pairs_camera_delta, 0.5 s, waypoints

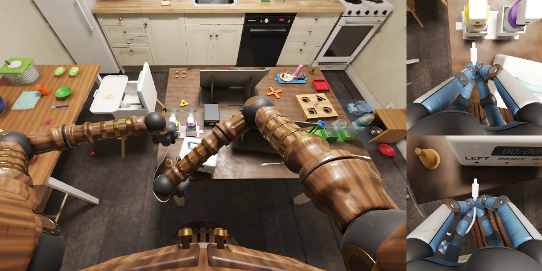R -119 240 905, 7 21 97, 57 80 -22, 0, tips 0 -8 180, 13 2 177, 2 11 180, -10 2 181. L -183 13 938, 0 22 98, 70 -69 16, 0, tips 0 11 182, 8 1 183, -1 -8 183, -9 2 183. Base. Head 0 57. Camera 938, 0 -54 -84

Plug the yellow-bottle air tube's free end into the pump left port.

R: position x=+0 y=+0 z=+1 thumb thumb_x=+0 thumb_y=+13 thumb_z=-7 index index_x=-12 index_y=-2 index_z=-7 middle middle_x=-2 middle_y=-21 middle_z=-12 ring ring_x=+22 ring_y=-2 ring_z=-13 | L: position x=+1 y=-3 z=+17 rotation rx=+1.2 ry=+0.1 rz=+0.0 thumb thumb_x=+0 thumb_y=-22 thumb_z=-13 index index_x=-31 index_y=-1 index_z=-18 middle middle_x=+1 middle_y=+30 middle_z=-17 ring ring_x=+31 ring_y=-2 ring_z=-18 | base forward=+0 left=+0 turn_left=+0.0 | head pan=-0.1 tilt=+0.0
